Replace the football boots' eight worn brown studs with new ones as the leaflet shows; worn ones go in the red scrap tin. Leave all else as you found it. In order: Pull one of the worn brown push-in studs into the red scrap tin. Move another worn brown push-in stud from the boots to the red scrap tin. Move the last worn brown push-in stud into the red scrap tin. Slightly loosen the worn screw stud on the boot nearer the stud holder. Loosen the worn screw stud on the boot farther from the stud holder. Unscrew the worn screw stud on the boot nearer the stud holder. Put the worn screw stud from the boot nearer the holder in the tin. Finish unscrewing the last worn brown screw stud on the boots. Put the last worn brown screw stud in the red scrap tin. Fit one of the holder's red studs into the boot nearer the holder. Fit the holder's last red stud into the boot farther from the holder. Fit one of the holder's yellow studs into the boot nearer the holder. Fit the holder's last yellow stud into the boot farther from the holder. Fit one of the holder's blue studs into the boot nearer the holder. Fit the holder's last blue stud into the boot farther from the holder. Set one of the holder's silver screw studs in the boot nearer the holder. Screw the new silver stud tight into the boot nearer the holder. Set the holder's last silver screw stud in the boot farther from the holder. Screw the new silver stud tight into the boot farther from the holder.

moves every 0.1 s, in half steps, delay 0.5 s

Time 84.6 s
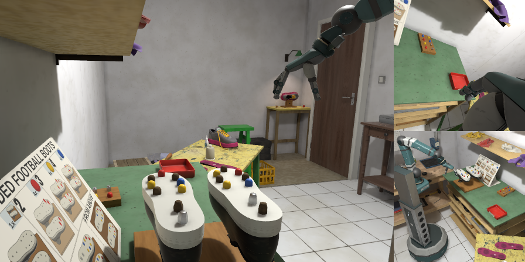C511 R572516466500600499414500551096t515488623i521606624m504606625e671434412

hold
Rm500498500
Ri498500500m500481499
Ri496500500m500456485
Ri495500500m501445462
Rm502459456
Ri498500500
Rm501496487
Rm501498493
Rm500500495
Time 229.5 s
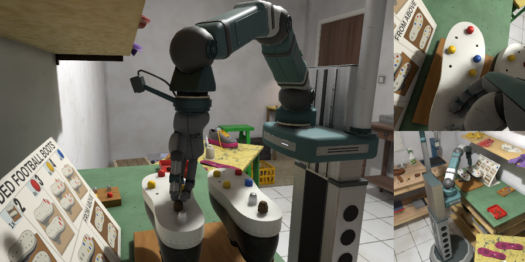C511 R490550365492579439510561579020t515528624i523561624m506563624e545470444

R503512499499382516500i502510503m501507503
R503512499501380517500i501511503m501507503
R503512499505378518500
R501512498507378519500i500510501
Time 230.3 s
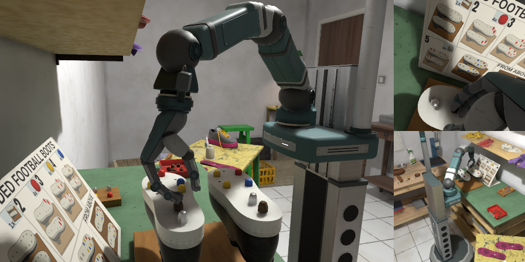C511 R493550368553584488415553498022t515528624i525564625m506564625e542470446

R499512496515376513500
R499512496515376511500i498511502m502507502
R499512497516374509500m503507502
R499512497516374509500
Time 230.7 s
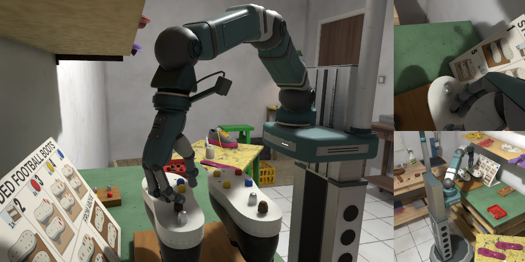C511 R492550370532589532440545434023t515528624i525565625m506565625e542473444

R497512495517376507500i498512502
R497512495518376503500
R499514496516376503500i497512502
R499514496515378500500m504505502
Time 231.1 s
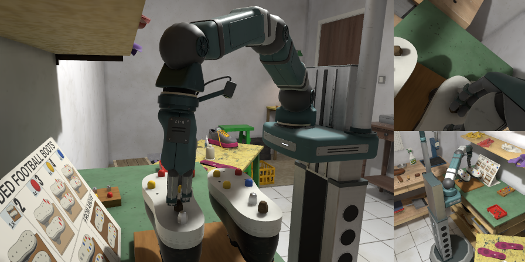C511 R490550370486586549504550414023t515528624i525564625m506566625e542476441

R501514496513378500500
R501514496511380499500
R501514498507380498500
R501512498507388498500i496512501
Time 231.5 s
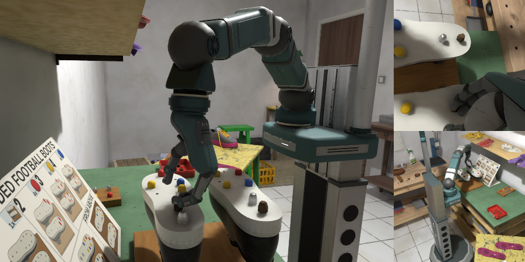C511 R488549369449580531558559444024t515528624i525565625m506567626e544477439

R501502498504428499500m505505501
R500490500500476500500
R501484503495526503500i495510501
R503480503488560505500i495507501m504500500
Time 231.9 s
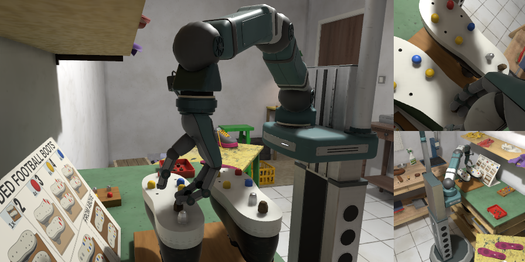C511 R488549366441578481576562521024t515527624i525565626m506566626e545475440

R505482504484578505500i495503500m504497499
R506488500480582502500i498497499m498496499
R501494498479582502500i501493499m497495499
R497494501477582499500i501493499
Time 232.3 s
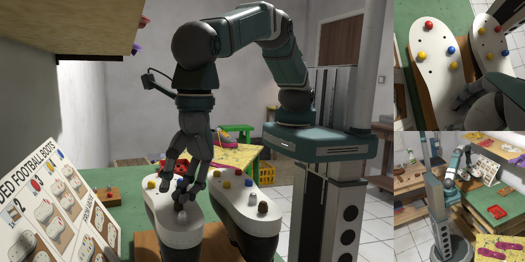C511 R488548365457579457556561556028t515527624i525570626m506570627e545472442

R499494502476582495500
R500494500476582495500i502497499
R501496498475580492500i502498500
R500498500474578490500
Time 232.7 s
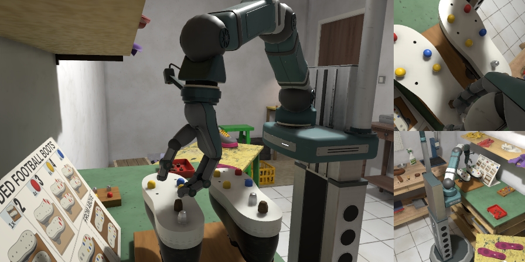C511 R488545366438574475572567517030t515527624i521574626m509570626e548468444

R502496501472578489500
R502498501471578487500
R502498501469578486500
R500498500467576484500
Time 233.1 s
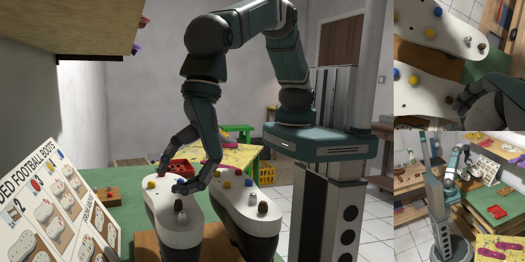C511 R487544367432574502568564463025t515527624i523567625m507566626e549465446

R502498501466576481500
R502498501465574479500
R502500501465572479500
R500500500463570476500
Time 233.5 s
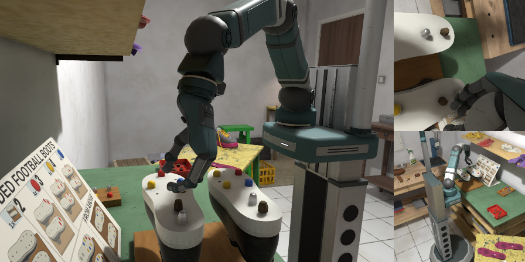C511 R488544368446581522539547421024t515527624i524566626m507566626e549462448

R500500500465564477500
R500500500471554480500
R500500500481532488500
hold
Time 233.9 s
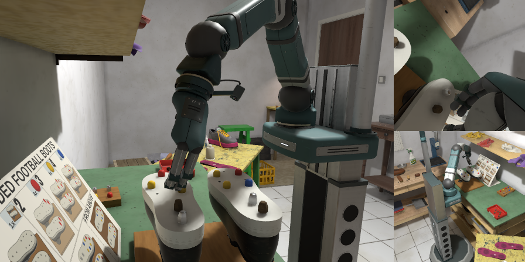C511 R489544368470592524494524403024t515527624i524565626m507566626e550458452

hold
hold
R500500500493510496500
R500500500488520492500
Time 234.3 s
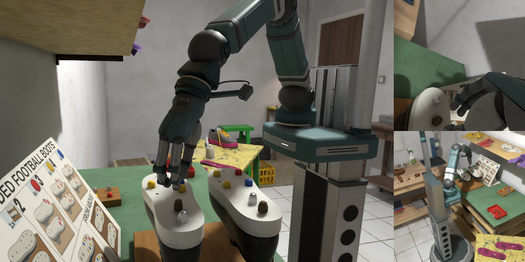C511 R490544367494599509453505412024t515527624i524565626m507566626e551455456

R499500502490516493500
hold
hold
hold
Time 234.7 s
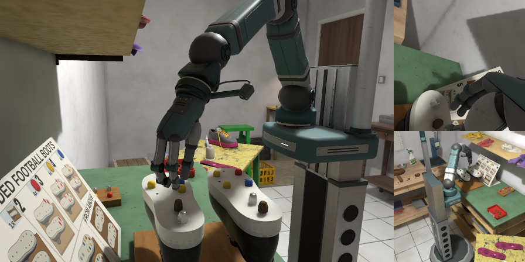C511 R490544367496600506449503414024t515527624i524565626m507566626e551454456

Rt500499500i500502500m500499499
Rt499491502i498512502m499492494
Rt499477502i496526502m498479476
Rt500467500i493534499m499478459
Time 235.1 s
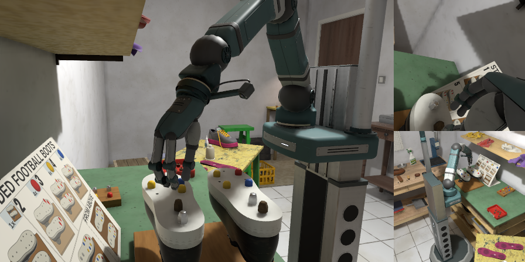C511 R490544367500600500440500420024t515527624i524565626m507566626e552454457

Rt500470497i493527496m500488463
Rt501481496i498515496m501498477
Ri497505498m501501489
Rm501500494
hold
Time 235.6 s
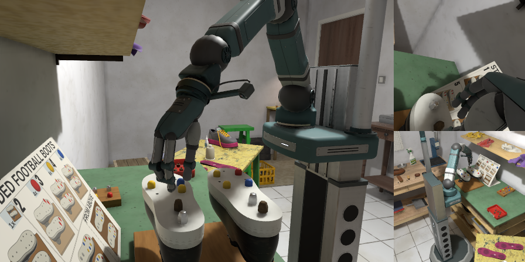C511 R490544367500600500441500420034t515518626i523578628m506556617e552454457

Ri500502499m500500498
hold
hold
R500504500t500515502i500489501
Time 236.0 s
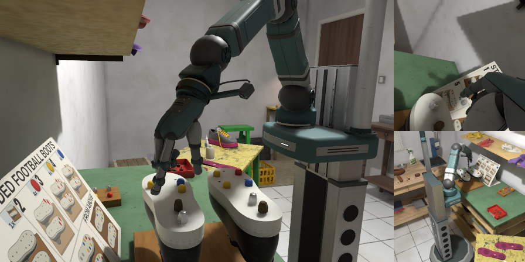C511 R490544367500600500441500420070t515489623i517603625m506543578e552454457

R500508500t500518498i500488500
R500512500t500516496
R499512502t500512489i500491490
R499514502t500511485i500488482
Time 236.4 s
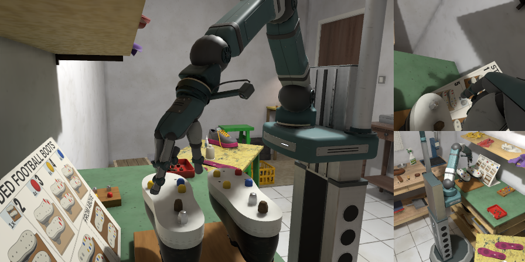C511 R490544367500600500441500420070t515488623i515602625m506544574e552454457

R499512502t501512488i501490484
R498510499t501513492i501491491
R498506499i501490498
R500504500t500504499i501492500
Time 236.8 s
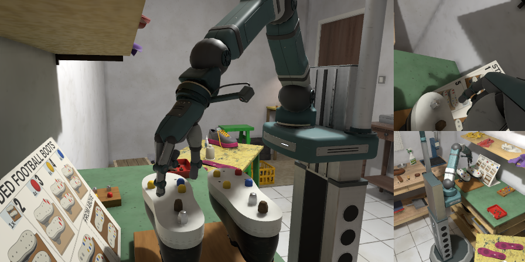C511 R490546367500600500441500420046t516506621i516589625m506544574e551454456

Ri501495500
Ri501496500
Ri500497500
Rt501503500
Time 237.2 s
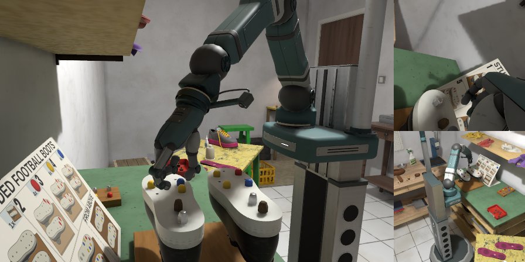C511 R490548367500600500441500420026t517519607i516576608m506544574e551455456

R499500502498504499500
R499502502488518492500t500504499i500496498m500500499
R499504504477534487500t500502500i500500499m500500501
R498506506470542482500t500503499i501496499m500500499
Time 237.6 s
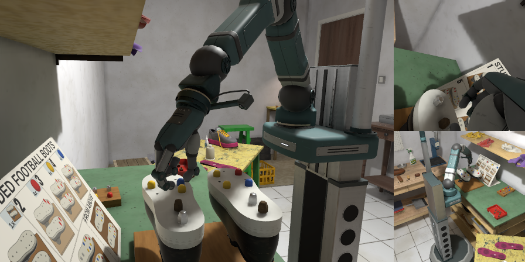C511 R490549367500600500441500420017t517524607i518567608m506544574e551455455

R498506506466542481500t500501500i500502501m500500501
R501508504466540481500
R501508504466538481500t500499501
R499508504467538479500
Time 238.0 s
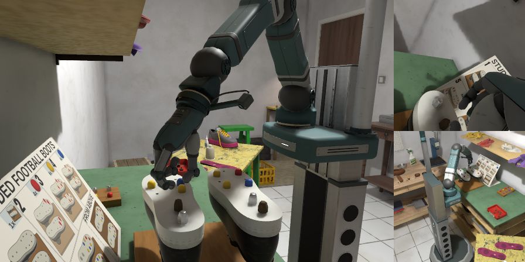C511 R490549367503600494434498425012t517527606i518564607m506543574e551455456

R499508504465538479500t500499500
R499510504463536476500
R501512504467532479500
R501522503479520487500
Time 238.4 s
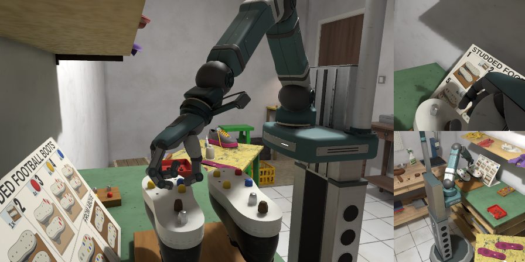C511 R490550367511594469414493449011t517529606i518566608m506543574e551453458

R499530502491508495500
R498532499
R500528500
R500516500
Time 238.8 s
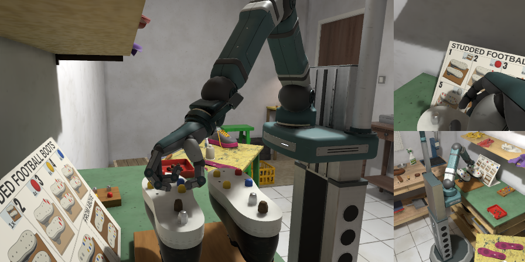C511 R490551366513581443403498474012t517528606i518566608m506543575e551453459

hold
hold
hold
Rt500505500i500495500
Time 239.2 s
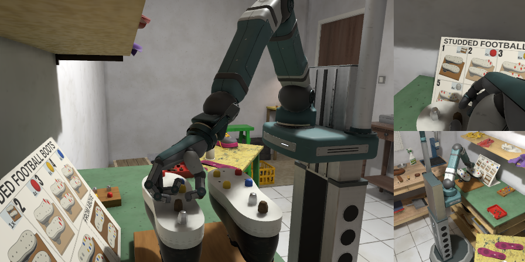C511 R490557366513576437402500480012t517528606i518566608m506543575e549455456

hold
Ri500495500
Ri501495500
Rt500501500i500495500
Rt500498500i500495500
Rt501501499i501497498m500500499
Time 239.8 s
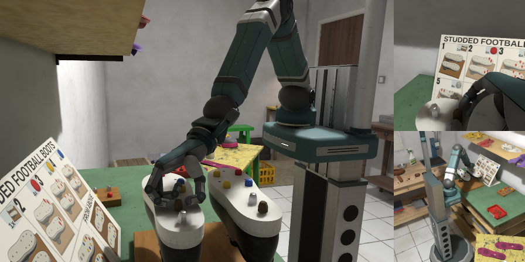C511 R490558366513577437402500480011t517529606i518565608m506543575e548456456

Rt501508496i502491494m500500497
Rt502515492i503486490
Rt501515492i503484490m500500497
R502498501508496502500t502517492i503482489m500500497
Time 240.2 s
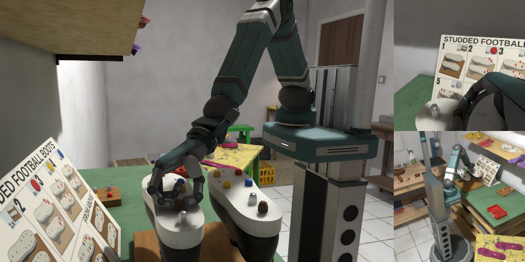C511 R490558366513577437402500480004t517533606i518559609m506543574e548456456

R501496498520486504500t502516492m500500497
R501494498531478510500m500500497
R501494496538468514500i503481488m500500497
R501494496539462516500
R501494498538460518500i503482487m500500497
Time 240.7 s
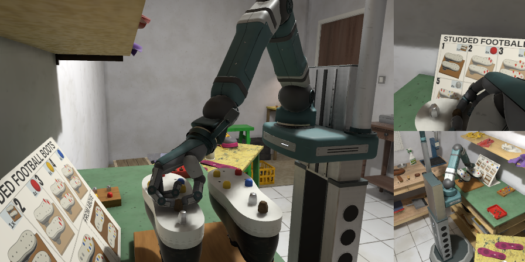C511 R490559367513577437402500480003t518534605i519559608m506543571e548456456

R501496498536458520500
R501496498531456520500
R503496499528454524500t502517490m500501498
R503496499526452525500
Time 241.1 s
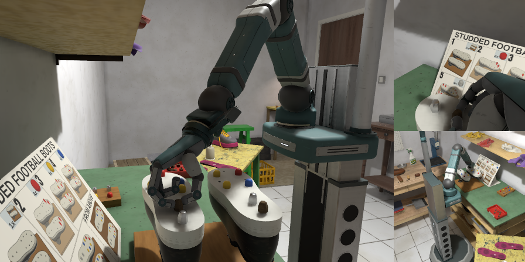C511 R490558367516588455406500466003t517534606i519559609m506543568e549456456

R503496499523452526500
R503496499519454527500
R503496499516454528500
R502496501515454532500
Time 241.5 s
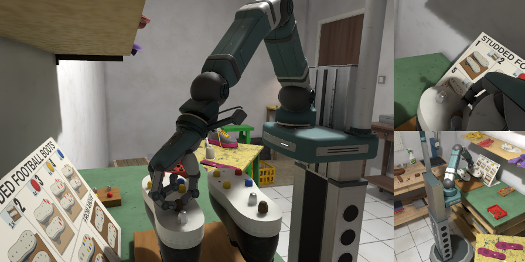C511 R490558367513598483420500440003t517534607i519559609m506543565e548458454

R502496501513456531500
R502494501510462528500
R502494501506474521500
hold
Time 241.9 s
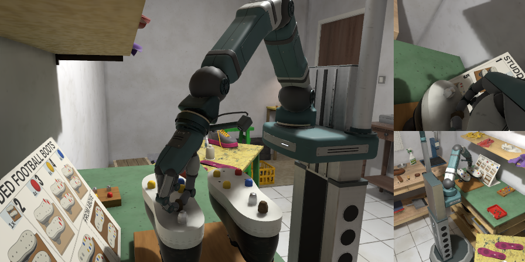C511 R490559367497600502444500417003t518534607i519558609m506544563e548459452

hold
hold
Rt501509495i501490495
Rt501500500i500499500
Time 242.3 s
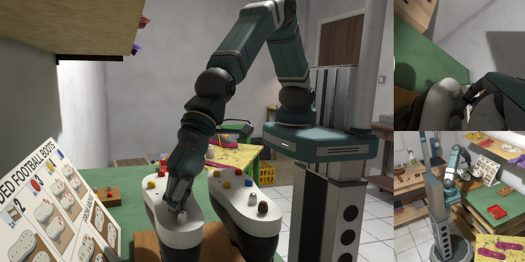C511 R489558367475596508473500404003t518534607i519558609m506544563e550458452

Rt500498500i500502500
Rt499496500i500505500
R499500502500500500500t499492500i499509499m500499503
Rt499496500i499507499m500500506
Ri499503499m500499507
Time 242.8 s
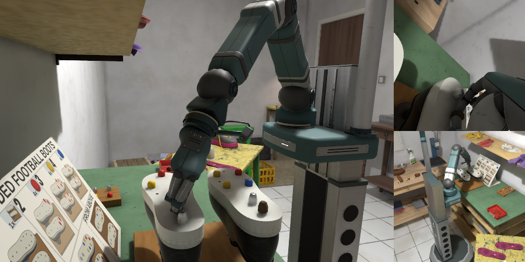C511 R489558367470595507478500402003t518533607i519558609m506544563e550458452

Rt500501499m500500506
R500498500498508493500m500500505
R500496500493524481500
R497494501486548464500m500500502
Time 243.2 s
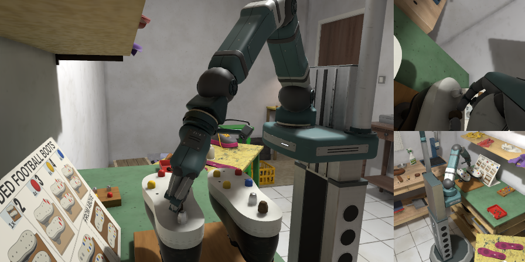C511 R489558367470595507478500403010t518529607i518563609m506544564e550458453

R496492505474574450500
R496494507463590444500m500500501
R498496508452594447500
R498500506443588455500
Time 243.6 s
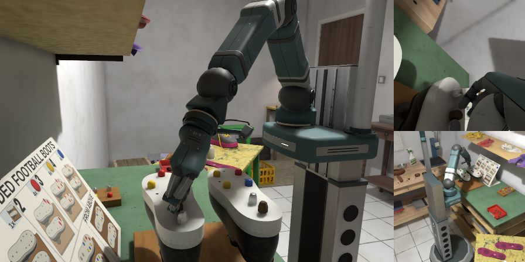C511 R489558367471596507476500403012t518528606i517566608m506544572e550458453

R500502506438576464500
R500506506441558473500
R500510506453540483500
R499512504469522490500
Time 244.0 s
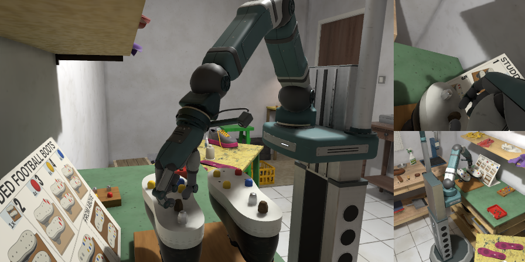C511 R490556367504600495434499425012t518528606i517566608m506543574e549457454

R499512502
R500510500
R500504500500500500500
hold
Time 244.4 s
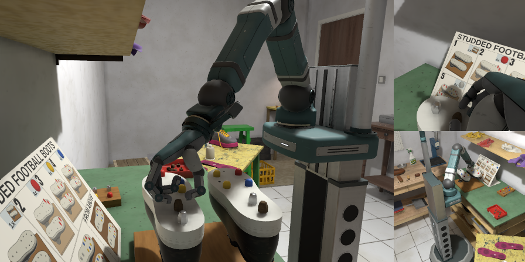C511 R490556367515585449404500470012t518528606i517566608m506544574e549455456

hold
hold
R500500500t500505500i501495500
hold
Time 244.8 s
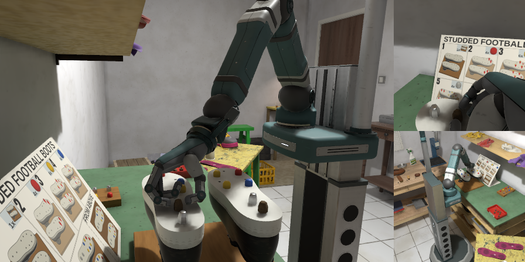C511 R490558367513577437402500480012t518528606i517566608m506544574e549456456

Ri501495500
Ri500495500
Ri500495500
Rt500501500i500497500
Rt500503500i500500499
Rt500501499i501496498
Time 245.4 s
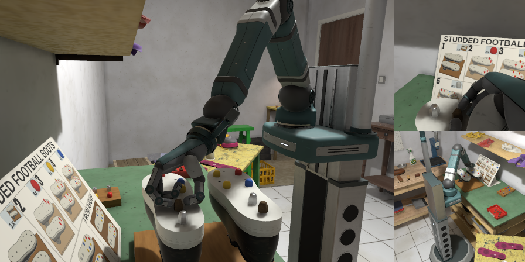C511 R490558366513577437402500480007t518531606i518563608m506544574e549456456

Rt501508496i502490495m500500497
Rt501513492i503484490
R500498500508496502500t502516491i504482489m500500497
R501496498519486506500m500500497
R501494498531478510500m500500497
R501494498538470512500t501517490m500500497
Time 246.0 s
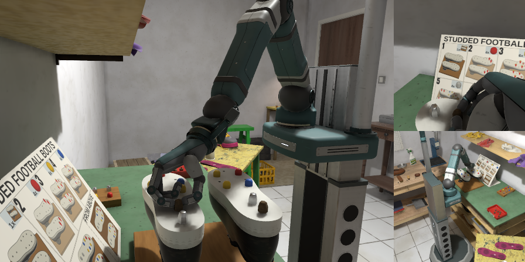C511 R490558366513577437402500480003t518534606i518560608m506544574e549456456

R501494496539464516500m500500497
R501494496536460518500
R501496498533456521500i504482488m500500497
R501496498531456522500
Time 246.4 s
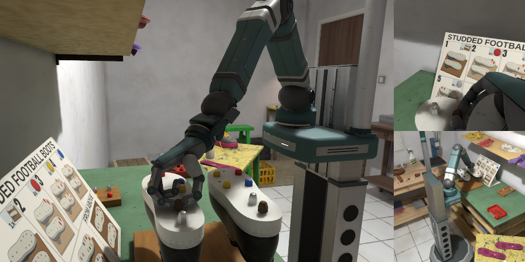C511 R490558367514582445403500474003t518534607i518559608m506544570e549456456

R501496498528454524500m500500497
R501496498526454525500
R503496499521454526500
R503496499519454527500m500501499
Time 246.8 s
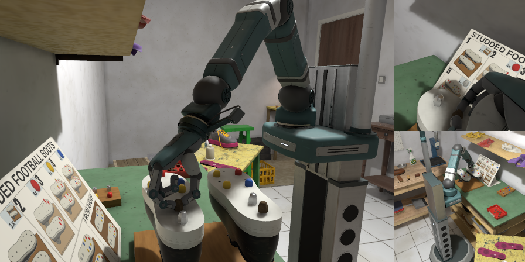C511 R490559367516595473413500450003t518534607i518559609m506544567e548457455

R503496499518452529500
R503496499516452530500
R502494501511458531500
R502494501508464528500
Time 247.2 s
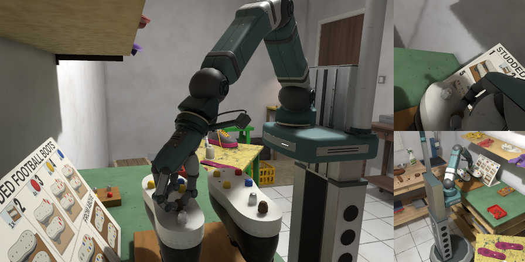C511 R490559367504600496435500424003t519534607i518559609m506544563e548458453

R502494501506474521500
hold
hold
R499494502500500500500
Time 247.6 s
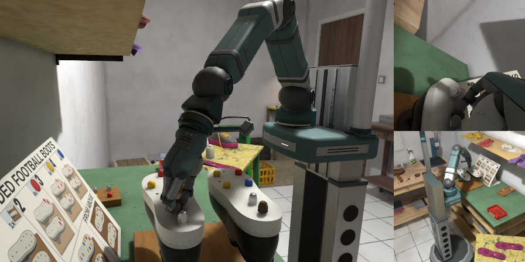C511 R489559367483598507463500407003t519534607i518559609m506545563e549459452

hold
hold
Rt500509495i502490495
Rt499500500i500499500
